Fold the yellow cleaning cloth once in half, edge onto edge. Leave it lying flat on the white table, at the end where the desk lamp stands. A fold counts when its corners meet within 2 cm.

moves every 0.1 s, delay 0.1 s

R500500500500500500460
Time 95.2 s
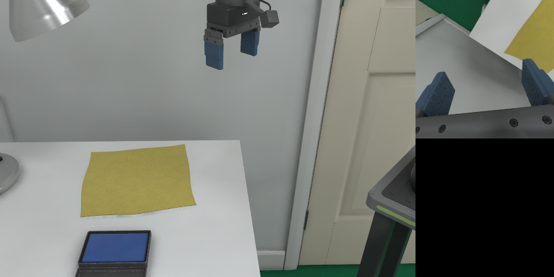C532 R511578449500600500430500428094

R496505495500498500460
R489512486500494500460
R481519477500489500460
R476523472500486500460
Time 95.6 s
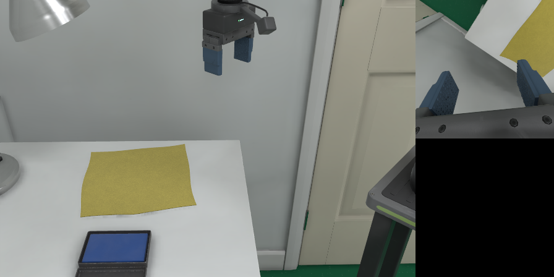C532 R508581445500600500435500424077

R473525468501485500460
R472525467501485500466
R472524466500485500500
R472524467500485500500
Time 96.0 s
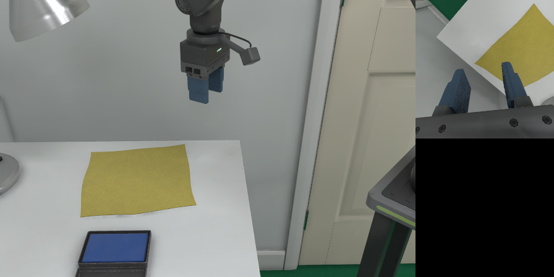C532 R495593430500600501455501411037

R472524467500485500500
R472524467500485500500
R472524467500485500500
R472525467500485500500
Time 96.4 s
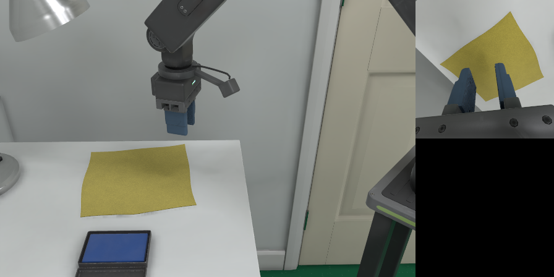C532 R484602418501600501473501404030

R473527468500485500500
R474529469501485501500
R476531471501485501500
R478534473500485500500
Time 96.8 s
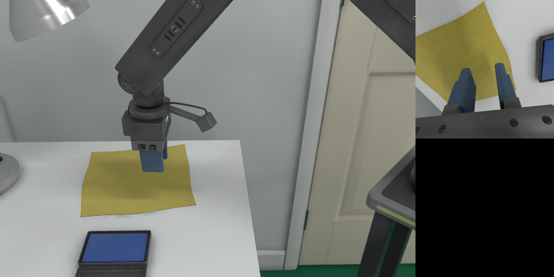C532 R472613404500600503495503400030

R483534480500486500500
R490530488500489500500
R496520495500494500500
R499509498
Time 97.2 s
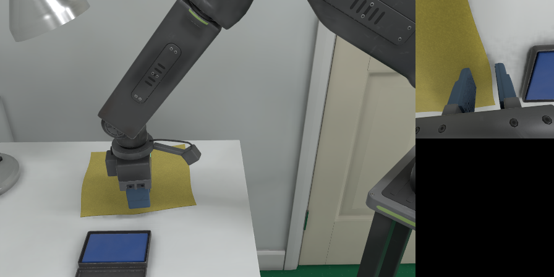C532 R466628397500600503514503401030

R499501500500499501500
hold
hold
R500501501
R500503501
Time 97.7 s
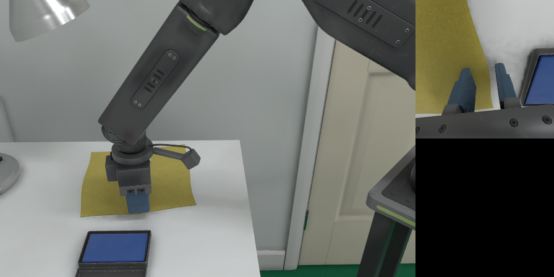C532 R466628397499600503515503401030

R499504501
R498505501
R498506501
R499506501
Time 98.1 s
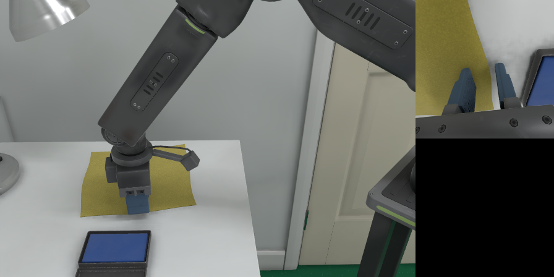C532 R466629397499600503514503401030

R499506501500501500500
R500506500
R500506500
R500506500
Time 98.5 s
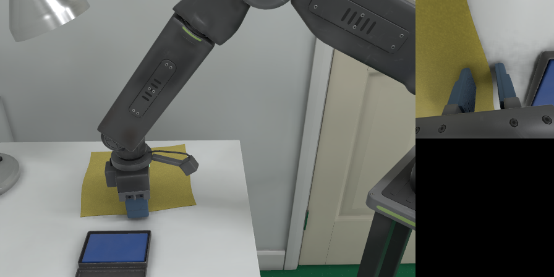C532 R465632398500600503513503401030

R500506500
R500500500
hold
hold
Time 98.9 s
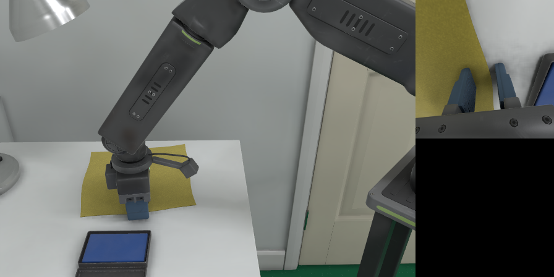C532 R465633398500600503514503401030

hold
hold
hold
R500501500
R500501501500500500491
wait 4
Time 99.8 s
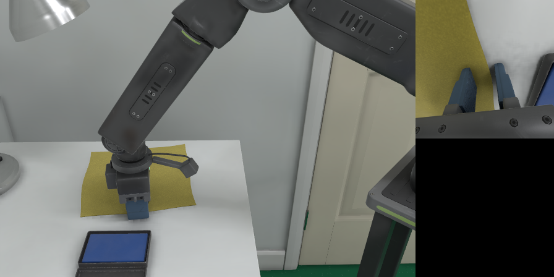C532 R465633398500600503514503401024

hold
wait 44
R500501500499500500495
R500500501
R500499503
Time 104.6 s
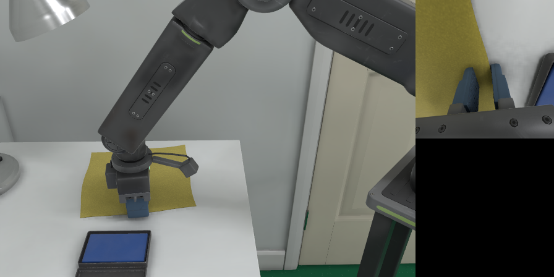C532 R465633398500600502514502401021

R499498505
R499496505
R499496505
R499495506
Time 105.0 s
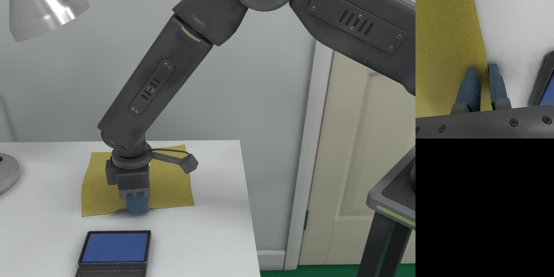C532 R465632400500600502514502401016

R499495506
R499496505
hold
R500499501
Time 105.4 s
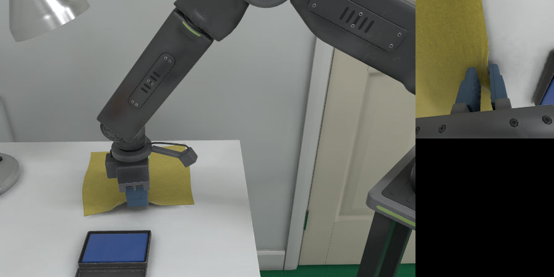C532 R465630402499600502514502401016

R500499500501500500484
hold
hold
hold
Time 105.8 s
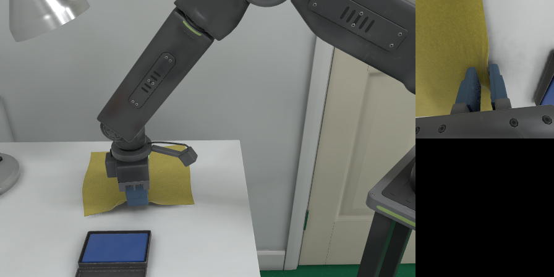C532 R465630402499600503513503401016

hold
hold
hold
hold
R500500500
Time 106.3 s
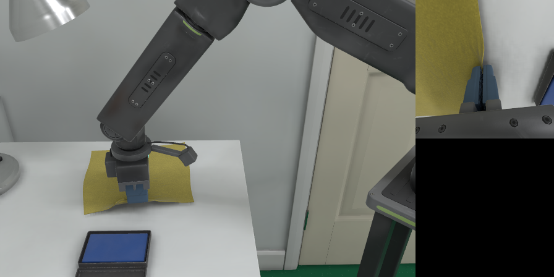C532 R465630402499600503514503401002

R500494501
R500489502
R500491502
R500496501
hold
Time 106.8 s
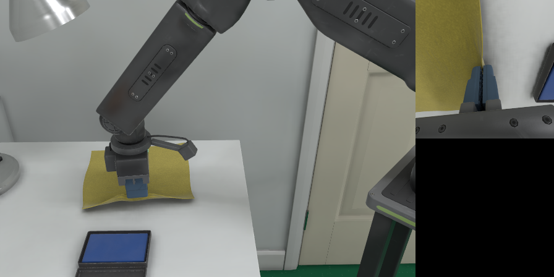C532 R465627403499600503514503401002

hold
R501500494
R502500488499499499500
R502500485
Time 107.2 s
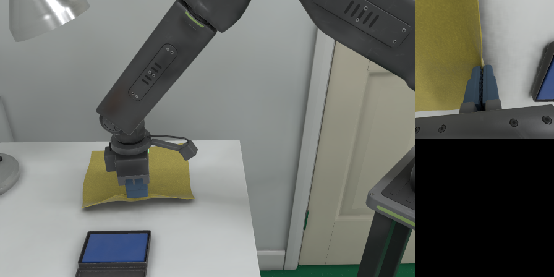C532 R465626401500600503514503401002

R502499486
R501499491
hold
hold
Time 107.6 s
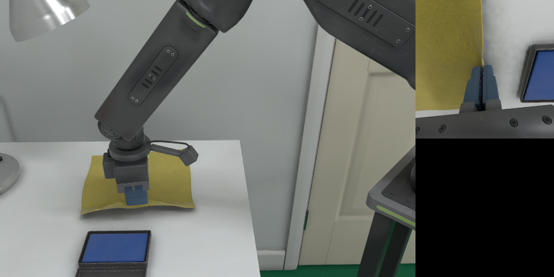C532 R465626397500600502515502401002

hold
R500491506508500502500
R499482512516500503500
R497479520520500504500
R496483527520501503500
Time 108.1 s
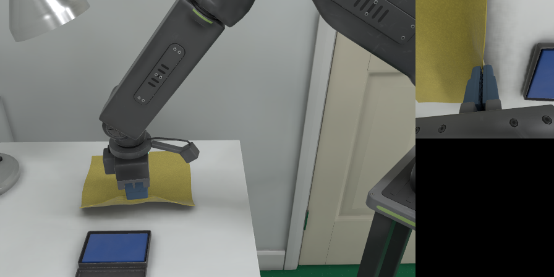C532 R465621400498599516514517402002

R495488532519501503500
R495493536518500503500
R495498539515500503500
R495502540512500502500
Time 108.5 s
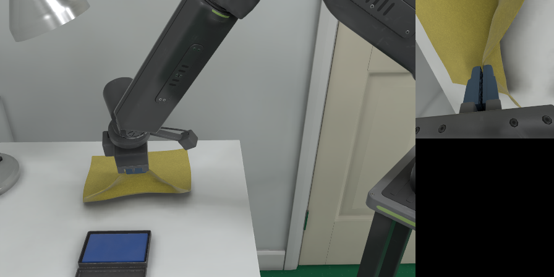C532 R464617414494591542512542410002

R494505539508500501500
R494507538503500500500
R495509536496500500500
R496510533490500499500
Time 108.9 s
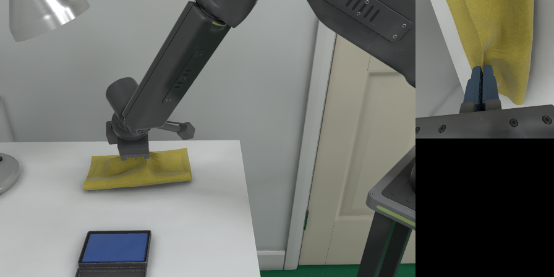C532 R462619428493587550512550414002

R496510529486501498500
R497510525483501497500
R497510521482500497500
R497509516481499498500
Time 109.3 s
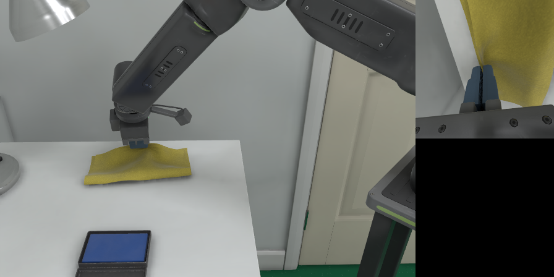C532 R460623441496594533511533406002

R498507511481499498500
R499505507481500498500
R499504504480500499500
R499503502480499501500
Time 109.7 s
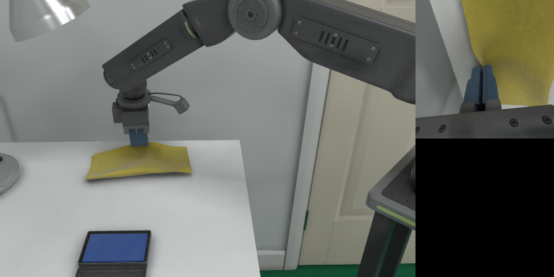C532 R459626447499600506513506401002

R500501501481499504500
R500500500481499507500
R500499501482498509500
R500500501484497511500
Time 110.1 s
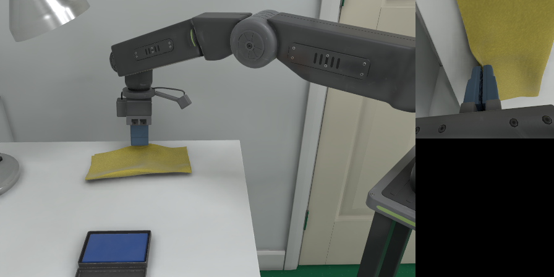C532 R459627447494597477514478403002

R500500500485497512500
R500500500486498512500
R500499500489498512500
R500499500492498510500
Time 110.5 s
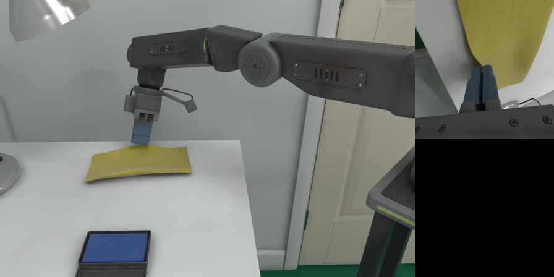C532 R459627447478586454525460412002

R500499500496498506500
hold
hold
hold
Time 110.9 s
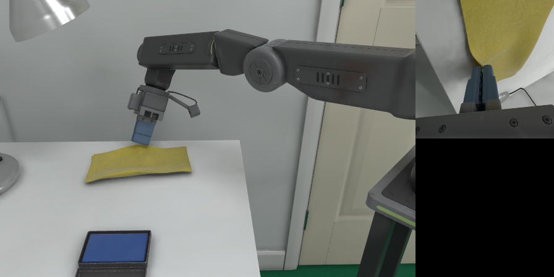C532 R459627447472582450530457415002

R500500500500500500526
R500499500
hold
R500499501
R501498502
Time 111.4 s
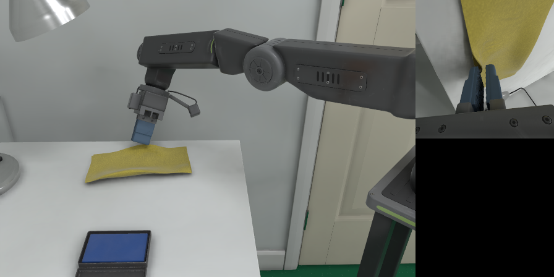C532 R459626447472582450530457415017

R502496503502501500533
R502490505505501501500
R503484506508500501500
R506479504511499501500
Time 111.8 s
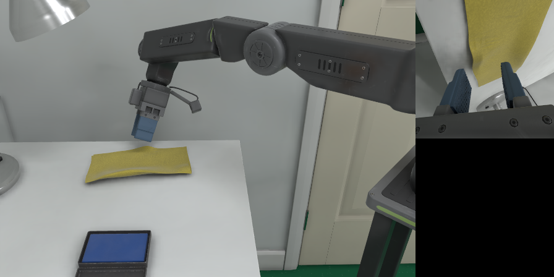C532 R460624449471584454529462412048

R509475499512500502500
R515473492512500502500
R523474486510500501500
R526480483507500500500
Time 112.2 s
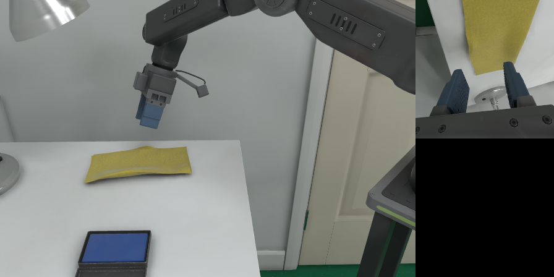C532 R465613448469590468530478407050

R524488484504500500500
R516495489
hold
hold
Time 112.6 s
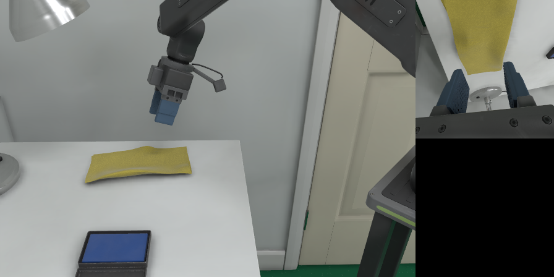C532 R473608442468591473530483406050

hold
hold
hold
hold
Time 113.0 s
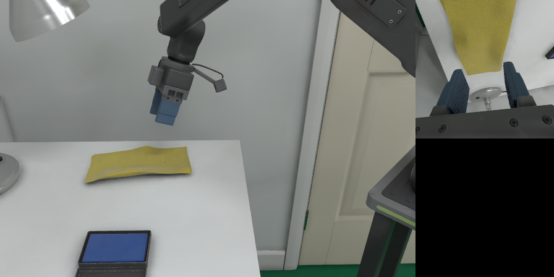C532 R473608442469591473530483406050

hold
hold
hold
hold
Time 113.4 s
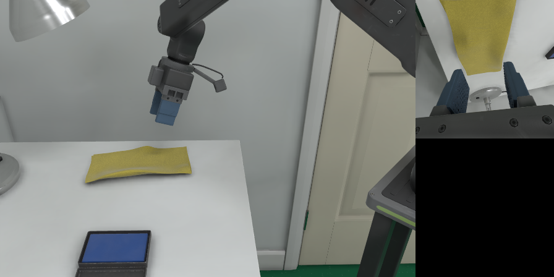C532 R473608442469591473530483406050

done
